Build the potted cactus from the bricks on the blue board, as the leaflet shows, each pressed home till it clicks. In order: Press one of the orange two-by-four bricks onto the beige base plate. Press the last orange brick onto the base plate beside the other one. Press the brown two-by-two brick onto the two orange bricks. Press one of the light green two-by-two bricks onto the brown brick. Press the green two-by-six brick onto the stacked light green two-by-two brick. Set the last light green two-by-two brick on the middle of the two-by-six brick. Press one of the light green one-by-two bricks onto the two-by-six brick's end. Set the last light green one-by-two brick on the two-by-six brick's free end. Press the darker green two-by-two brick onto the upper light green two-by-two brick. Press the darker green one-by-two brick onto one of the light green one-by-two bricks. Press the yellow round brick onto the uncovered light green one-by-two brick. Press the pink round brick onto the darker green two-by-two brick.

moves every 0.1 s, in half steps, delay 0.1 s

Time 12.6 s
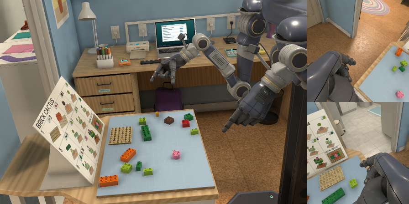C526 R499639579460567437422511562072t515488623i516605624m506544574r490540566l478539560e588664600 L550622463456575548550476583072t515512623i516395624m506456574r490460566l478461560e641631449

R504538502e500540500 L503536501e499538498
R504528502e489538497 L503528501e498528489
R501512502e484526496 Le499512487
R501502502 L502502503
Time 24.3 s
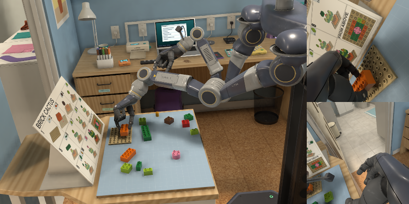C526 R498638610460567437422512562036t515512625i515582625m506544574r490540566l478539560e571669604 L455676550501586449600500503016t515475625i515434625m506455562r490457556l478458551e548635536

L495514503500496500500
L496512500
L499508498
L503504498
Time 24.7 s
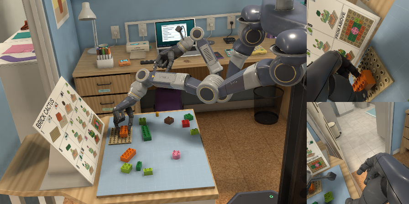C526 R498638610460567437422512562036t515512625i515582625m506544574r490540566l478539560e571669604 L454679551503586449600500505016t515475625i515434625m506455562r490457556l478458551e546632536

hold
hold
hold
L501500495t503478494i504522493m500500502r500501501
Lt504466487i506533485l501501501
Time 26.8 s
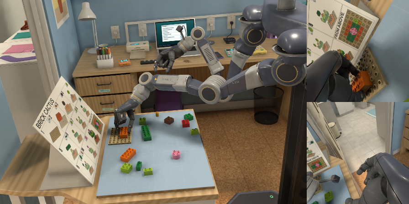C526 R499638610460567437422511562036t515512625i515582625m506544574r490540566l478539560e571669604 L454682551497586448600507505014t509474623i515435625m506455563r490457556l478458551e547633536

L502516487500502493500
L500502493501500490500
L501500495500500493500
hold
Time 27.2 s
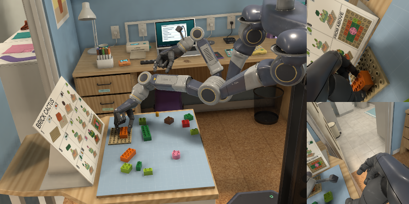C526 R498638610460567437422512562036t515512625i515582625m506544574r490540566l478539560e571669604 L454681551500586449600503505014t511474624i515435625m506455563r490457556l478458551e547633536

hold
hold
L502500496t504469489i505530488
R502500496 L501500497t501489497i501511497
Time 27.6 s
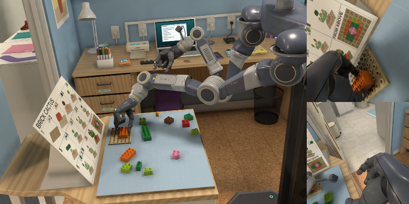C526 R498638610460567437422512562036t515512625i515582625m506544574r490540566l478539560e571669604 L454681551500586449600503505014t512474624i515435625m506455563r490457556l478458551e547633536

R506510483503500501500 L501498497t500501500i500499500
R507522465506500499500 L502496496t500502500i500498500
R509536445511500498500 L502478496t500502500i500496500
R512548430512502497500 L502462496500502500500t500503500i500496500
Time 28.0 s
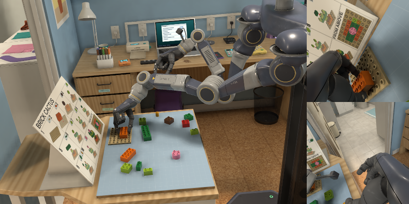C526 R499642605461569439422510562036t515512625i515582625m506544574r490540566l478539560e578672602 L453681551501586449600502505018t512477624i515432625m506455563r490457556l478458551e547633536

R516558421512502497500 L507456491500512500500t502510500i500488500m500501505r500502503l501502502
R515562416513500499500 L510464482499524498500t503517500i500482500m500502507r500503504l500501503e525548492
R514564415515500498500 L511478475497530499500t503519500i500480500m500501509r500501505l500501504
R513564417515502498500 L510490473496534500500r500501503l500501503
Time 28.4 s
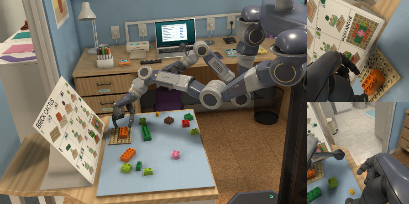C526 R501653590461575446423506563036t515512625i515582625m506544574r490540566l478539560e592674602 L454673549496586449600502495032t513486624i515421626m506457567r490459558l478459553e550639535

R511560426512502497500 L509496472496536500500m500499504r500500502l501502504
R510554438511500498500 L509498472497536499500r500500502
R508544458506500499500 L510500473498538501500r500500502l501501503
R506532478504500500500 L510500473497538502500m500500501r500500502
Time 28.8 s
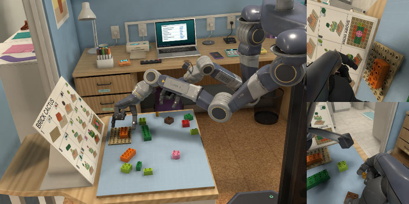C526 R503667574462581454423501564036t515512625i515582625m506544574r490540566l478539560e601675605 L455671543482584450595501469052t515499624i515408626m506456573r490460562l479461557e556650529

R504516491 L510500473496536500500r500500502l500500502
L510500473496536500500r500500502
L509500472498536501500r500500502
L509500472498536501500
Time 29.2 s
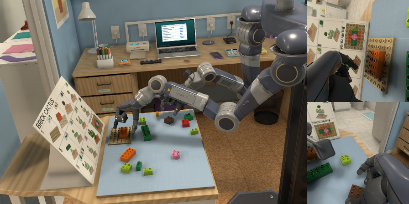C526 R504672571462581456423500564036t515512625i515582625m506544574r490540566l478539560e602675606 L456671537465583456580501440052t515499624i515408626m506456574r490460565l478461560e562659520

L509500472497538502500
L510500473497538502500
L510500473498536501500
L509500472498536501500
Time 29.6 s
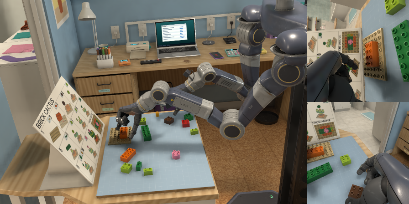C526 R504671571462582456423500564036t515512625i515582625m506544574r490540566l478539560e602675606 L457672532454581464562501422052t515499624i515408626m506456574r490460566l478461560e563661515

L509500472499538503500
L507500473499538503500
L507500473499536503500
L509500472499536503500
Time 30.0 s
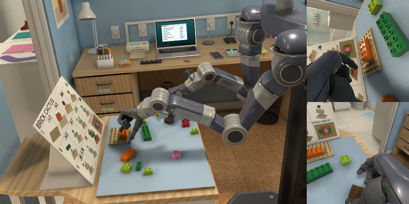C526 R504671571462582456423500564036t515512625i515582625m506544574r490540566l478539560e602675606 L459672527444580478538501407052t515499624i515408626m506456574r490460566l478461560e563662509

L509500472497536502500
L507500473497538502500
L507500473499538503500
L506500471501536502500
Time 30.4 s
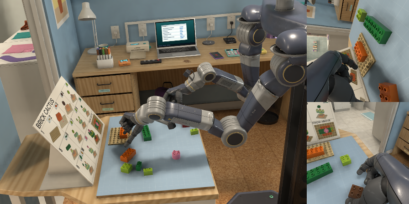C526 R504671571462582456423500564036t515512625i515582625m506544574r490540566l478539560e602675606 L460672521439579494510500400052t515499624i515408626m506456574r490460566l478461560e559661503

L506500471501536502500
L507498473499538503500
L507500473499536503500
L507502473499536503500
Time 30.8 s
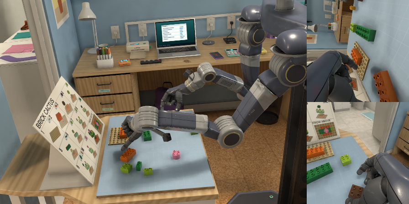C526 R504671571462582456423500564036t515512625i515582625m506544574r490540566l478539560e602675606 L461672515438577514478500402052t515499624i515408626m506456574r490460566l478461560e552655496

L505504474501534502500
L504506479501528502500
R501500502 L503510486501520502500
L504514491500512500500
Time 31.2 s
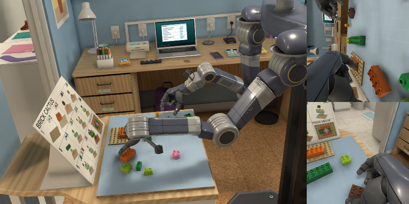C526 R504671571462582456423500564036t515512625i515582625m506544574r490540566l478539560e602675606 L462673510441576528457500410052t515499624i515408626m506456574r490460566l478461560e548650491

L503510498
hold
hold
hold
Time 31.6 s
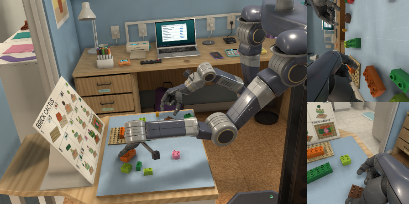C526 R504672571462582456423500564036t515512625i515582625m506544574r490540566l478539560e603675606 L462675509443576531452500412052t515499624i515408626m506456574r490460566l478461560e547649490

hold
hold
L499498503
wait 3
L505510501499500503500
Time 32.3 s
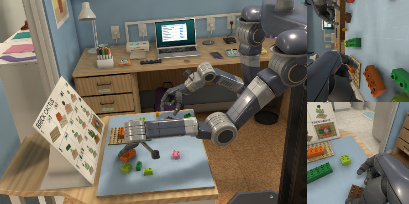C526 R504672571463582456423500564036t515512625i515582625m506544574r490540566l478539560e602675606 L461675509443576531453500412052t515499624i515408626m506456574r490460566l478461560e547648490

L507522500
L505528501
L505526501
L503518501
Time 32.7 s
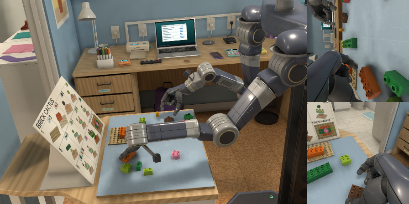C526 R504672571462582456423500564036t515512625i515582625m506544574r490540566l478539560e602675606 L462679510442575531453499412052t515499624i515408626m506456574r490460566l478461560e548650490

L503510501
hold
L503500501
hold
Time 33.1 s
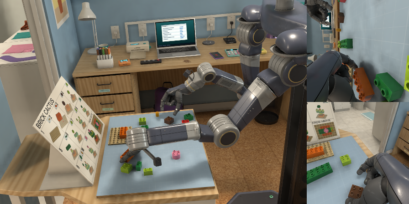C526 R504672571462582456423500564036t515512625i515582625m506544574r490540566l478539560e602675606 L462682510442575531453499412052t515499624i515408626m506456574r490460566l478461560e549651491

hold
Lt500495500i500503500
Lt500494500i500504500
Lt500494500i500504500
Lt500494500i500504500
Lt500495500i500504500
Lt500495500i500504500
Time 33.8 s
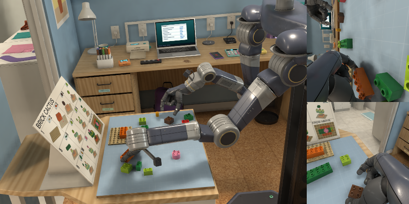C526 R504672571462582456423500564036t515512625i515582625m506544574r490540566l478539560e602675606 L462682510442575531453499412044t515493624i515412626m506456574r490460566l478461560e549651491

Lt500495500i500504500
Lt500497500i500503500
Lt500493500i500507500m500500498r500500498l501499498
Lt501489500i501512500m500500497r500500497
Lm500500497l501500497
Lt501488499i501512499m500500497r500500497l501500497
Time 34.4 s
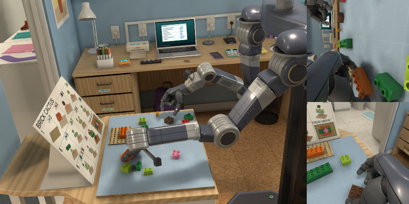C526 R504672571462582456423500564036t515512625i515582625m506544574r490540566l478539560e602675606 L462682510442575531453499412039t515489625i515415626m506456571r490460563l479460558e549651491

Lm500500497r500500497
Lm500500497l500500498
Lm500500497r500500497l500500498
L501496502
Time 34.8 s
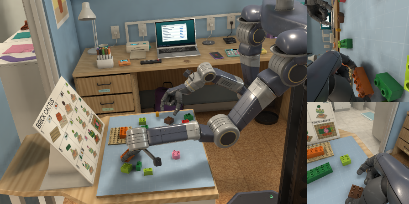C526 R504672571463582456423500564036t515512625i515582625m506544574r490540566l478539560e602675606 L462682510442575531453499412038t515489624i515416625m506456568r490460561l479461555e549651491

L498482508500498500500m500500497r500499497l500499498
L493466520500494500500
L484460547501482502500m500500497r500499498l500499498
L473460572501472502500
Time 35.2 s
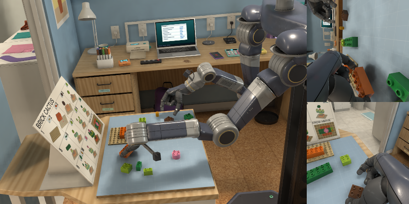C526 R504672571463582456423500564036t515512625i515582625m506544574r490540566l478539560e602675606 L460677515440575527459499409038t515489624i515416625m507456565r490459558l479460553e549651494

L467460589500468500500
L464462596500464500500m500499499r499499499l500499499e500500558
L461472598501462502500
L461486595501464502500
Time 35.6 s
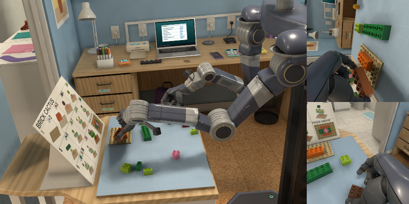C526 R504672572462582456423500564036t515512625i515582625m506544574r490540566l478539560e602675606 L452670532436576512481500402039t515489624i515416625m507456563r490458557l478459551e549652502

L468512580501470502500
L478536560501476502500
L487544533498486501500
L497538511
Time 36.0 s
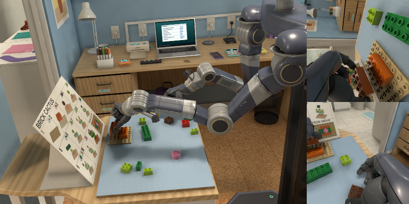C526 R504672572462582456423500564036t515512625i515582625m506544574r490540566l478539560e602675606 L446674548434575499502500400039t515489624i515416625m506455563r490458556l478458551e550651512

L503522501
L503506498501500502500
hold
hold
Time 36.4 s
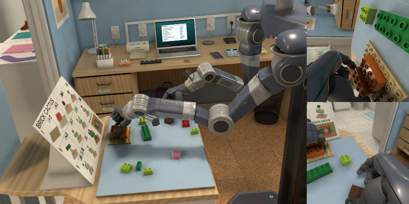C526 R504672572462582456423500564036t515512625i515582625m506544574r490540566l478539560e603675606 L445678548434575498503500400039t515489624i515416625m506455563r490458556l478458551e551652512

hold
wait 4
R502506499t500504500i500495500 L509504499499498498500
R502516499499502498500 L512508500
R502524499t500504500i500495500 L510510501499498498500
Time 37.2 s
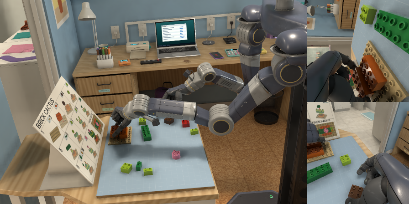C526 R504673572463582456424500565033t515513625i515580625m506544574r490540566l478539560e603675606 L446679548434576497503499400039t515489624i515416625m506455563r490458556l478458551e552653512

R502528499t500504500i500495500 L507508500
R503530501t500504500i500495500 L504504500
R503528501t500504500i500495500
R500522500t500504500i500495500
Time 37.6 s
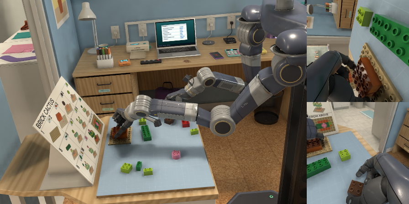C526 R504678571463582456424501565027t515517625i515574626m506543574r490540566l478539560e606675607 L447680548435576496504499400039t515489624i515416625m506455563r490458556l478458551e553654512

R502514499t500505500i500495500
R503506501t500505500i500495500
Rt499505500i499495500
Rt500505500i500495500
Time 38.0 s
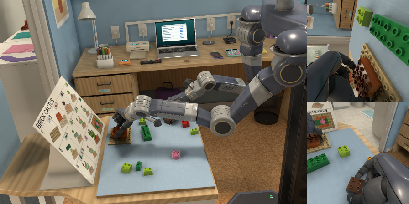C526 R504682572463582456424501565019t516522625i516569626m506543574r490540566l478539560e608674608 L447680548435576497504499400039t514489624i515416625m506455563r490458556l478458551e553654512

Rt500502499i500498499
Rt500506498i501494498m500500499r500500499l501500499
Rt500510497i501490497m500500497r500500497l501500497 L503500501
Rt501512497i502488497 L504500502
Ri501489497m500500497r500500497l501500497 L501500502
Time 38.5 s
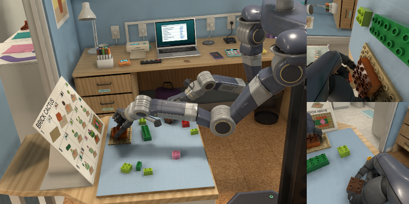C526 R504682572463582456424501565016t515524624i515567625m506544573r490540565l479539559e608674608 L447680548435576497504499400039t514489624i515416625m506455563r490458556l478458551e553654512

R502498499t501511498m500500497r500500497l501500497
Rm500500497 L500500500
Rm500500497r500500497l500500498
Rm500500497r500501497l500500498 L502500499
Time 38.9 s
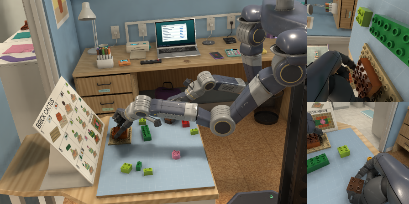C526 R504682572463582456424501565015t515525624i515567625m506544569r490540561l479539555e608674608 L447680548435576496504499400039t515490624i515416625m506455563r490458556l478458551e552654512

hold
Rm500500497r500501497l500501498
hold
Lt502483498i501515499r500499500
Rm500501498r500501499l500501499 L503506501t503470495i502528496m500500501r500499501l501500501
L503512501t504458489i504540490
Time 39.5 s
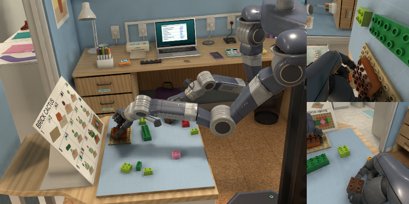C526 R504682572463582456424501565015t515525624i515567625m506544564r490541557l479540552e608674608 L447680548435576496504499400039t515489624i515416625m506455563r490458556l478458551e552654512

L502516499502500499500i505540490r500499500
Rr499501499l500501499 L502520499502500499500t506456488i506542489m500500499l500500499
L500524500502500499500r500500499
L503532501i504542488
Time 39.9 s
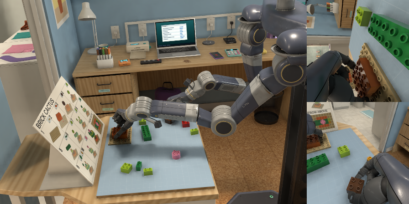C526 R504682572463582456424500565016t515525624i515567625m506545563r490542556l478542551e608674608 L447681548434575497505500400037t513488624i516416625m506455563r490457557l478458552e553654512

L507536500501502497500
L507538500
L505534501500504496500t507457487
hold
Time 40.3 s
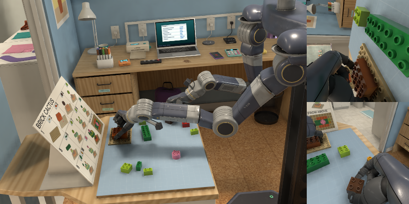C526 R504682571463582456424500565016t515525624i515567625m506545563r490543556l478542551e608674608 L447682548433574498505502400037t511488624i514416625m507455563r490457556l478458551e554655512

L498534501
L493530500499502494500
L496516500497502495500
L500504500495502496500
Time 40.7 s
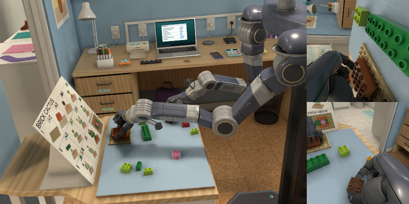C526 R504682571463582456424500565016t515525624i515567625m506545563r490543556l478542551e608674608 L447682548433575498505502400037t512488624i515417625m507455563r490457556l478458551e553654512

L501502502
L503504501498502497500
Lt504457488
hold
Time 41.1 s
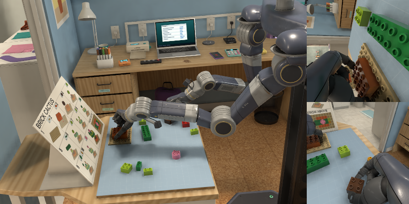C526 R504682572463582456424501565016t515525624i515567625m506545563r490543556l478542551e608674608 L447681548435576497504500400037t514488624i515417625m507455563r490457556l478458551e553654512

Lt503467493i503532494
L502502499t501488499i501511499
R500498500 L502500499t500501500i500499500
R493486497500498500500 L502498499t500502500i500498500
R484472493500494500500 L502494499t500503500i500497500
R463468485500484500500 L502480499t500503500i500497500
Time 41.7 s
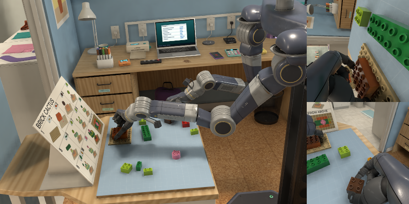C526 R503681571463582455424501565016t515525624i515567625m506545563r490543556l478542551e606675607 L447681548435576497504500400041t513491624i515414625m507455563r490457556l478458551e553654512

R441470475500476500500 L503464493t501512500i500489500m500501505r500501502l500502504
R426474470500472500500 L509458472501506502500t501510500i500491500m500501506r500502506l500501503
R420476468500468500500 L515462447500512500500t501507500i500496500m500500507r500501504l501502506
R418476468501468502500 L520476425500516500500t501501500m500500506
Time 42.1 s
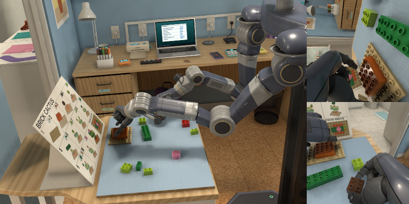C526 R491675566471582450414501551016t515525624i515567625m506545563r490543556l478542551e592674601 L448675545435576498502500400054t514500624i515405625m507456567r490458559l478460554e552654511

R418478468499468503500 L524488411500520500500m500500505r500500502l500500503
R417480466498468501500 L527496405500522500500l500500502
R417480466500468500500 L526498403500522500500t500499500m500500502r500500502
R418484468500468500500 L526500403500522500500r500500502
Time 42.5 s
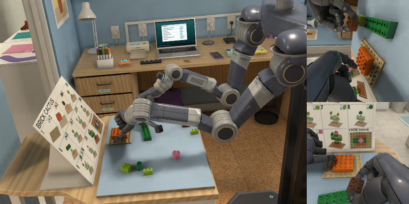C526 R470669557487582444403501525016t515525624i515567625m506545563r490543556l478542551e566666596 L453672525435575509486500401055t515501624i515406625m506456573r490459562l478461558e551654500

R420490468498468501500 L525500406500520500500r500500502l501500501e485486460
R429502470499472503500 L525500406500520500500r500500502
R441514475501478502500 L526502407500520500500
R463522485500486500500 L523504414500520500500r500501501
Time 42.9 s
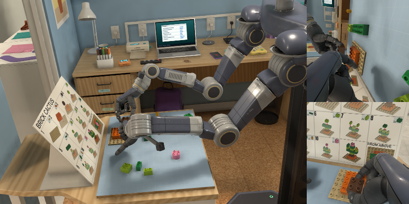C526 R455668551499582442400501504016t515525624i515567625m506545563r490543556l478542551e553658595 L458672506436575518472500404054t515500624i515406625m506456574r490459564l479461559e549652493

R487526494498494501500 L520506428500516500500r500501501
R499518498 L515510451500510500500
L511514475499506498500
L507508491
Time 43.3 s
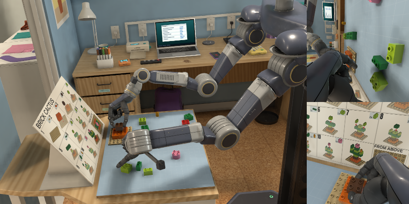C526 R450673549502581442400501497016t515525624i515567625m506545563r490543556l478542551e549654594 L462674491439574526461500408054t515500624i515406625m506456574r490460566l479461559e547648483

L503502498
L501500502500500500500
L501498502
hold
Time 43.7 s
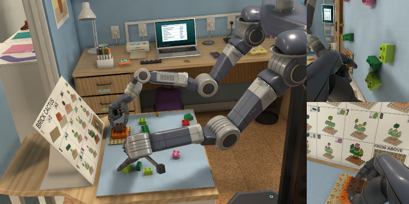C526 R450673549502581442400501497016t515525624i515567625m506545563r490543556l478542551e549654594 L462675489440575527460500408054t515500624i515406625m506456574r490460566l479461559e547647482

hold
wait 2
L502498503
hold
hold
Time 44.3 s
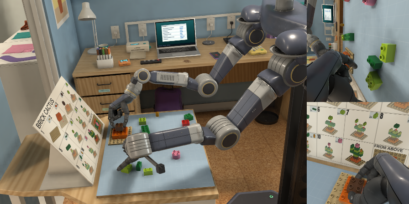C526 R450673549502581442400501497016t515525624i515567625m506545563r490543556l478542551e549654594 L462675489439575527460500408054t515500624i515406625m506456574r490460566l479461559e547647482

hold
R501502502501500502500 L503510501t500494500i500506500
R502506503502500503500 L504522502
R504510502 L504528502t500494500i500505500
R503508501501500502500 L503526501t500495500i500506500
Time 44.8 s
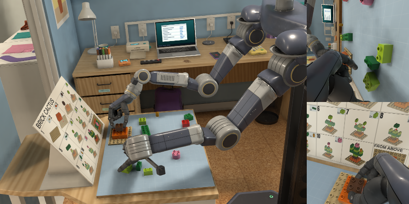C526 R450674549501582443400500497016t515525624i515567625m506545563r490543556l478542551e549654595 L462678490440575527460500408048t515496624i515410625m506456574r490460566l479461559e548648483

L503518501t500495500
L503510501t500495500i500505500
Lt500495500i500505500
Rt500511497r500501500 Lt500496500i500505500
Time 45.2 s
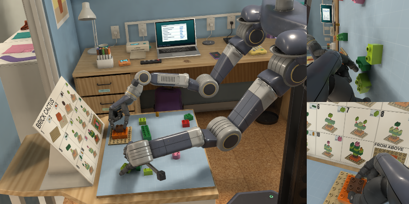C526 R450675549501582443400499497016t515525624i515567625m506545563r490543556l478542551e550655595 L462682489439575527460500408039t515490624i515417625m506456574r490460566l479461559e548648482

Lt500496500i500505500
Lt500497500i500505500
Lt500497500i500505500
Lt500496500i500505500
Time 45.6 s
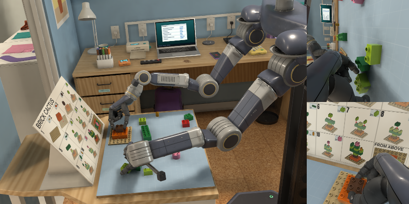C526 R450675549501582443400499497016t515525624i515567625m506545563r490543556l478542550e550655595 L462682489439575527460500408032t515486624i515422625m506456574r490460566l479461559e548648482

Lt500496500i500505500
Lt500496500i500505500
Lt500496500i500505500
Lt500496500i500505500
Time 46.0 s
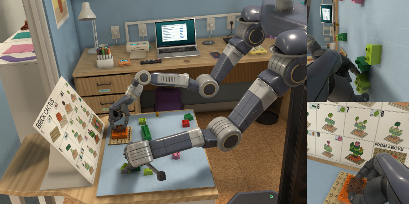C526 R450675549501582443400499497016t515525624i515567625m506545563r490543556l478542550e550655595 L462682489439575527460500408024t515481624i515429625m507456574r490460566l479461559e548648482

Lt500496500i500505500
Lt500496500i500505500
R504498502 Lt500496500i500505500
R504502502t500519495i503481494m500500501r500499501l501500501 Lt500499500i500502500
